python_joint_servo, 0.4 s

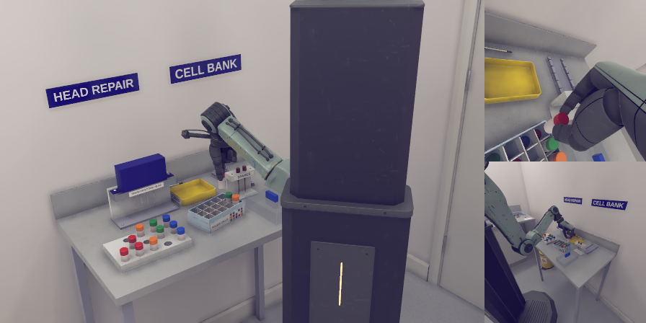R joints -68 9 112 -33 -100 50, 358 413 132, 0 0 -100, 100 9 0, 8, tips 20 37 148, 21 74 150, 8 54 76, -14 51 68. Torso joints 697. Base. Camera -1081 -27 821, 89 23 -40, 23 -97 -4
arm.servo_j([-1.180, 0.161, 1.957, -0.570, -1.753, 0.877])
arm.gripper.move(0.008)
arm.move_thumb(0.020, 0.037, 0.148)
arm.move_index(0.021, 0.074, 0.150)
arm.move_middle(0.008, 0.054, 0.076)
arm.move_ring(-0.014, 0.051, 0.068)
torso.move(0.697)
base.move(0.000, 0.000, 0.000)

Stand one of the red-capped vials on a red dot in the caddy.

arm.servo_j([-1.195, 0.139, 1.950, -0.593, -1.717, 0.904])
arm.gripper.move(0.000)
arm.move_thumb(0.020, 0.046, 0.146)
arm.move_index(0.022, 0.065, 0.147)
arm.move_ring(-0.014, 0.052, 0.068)
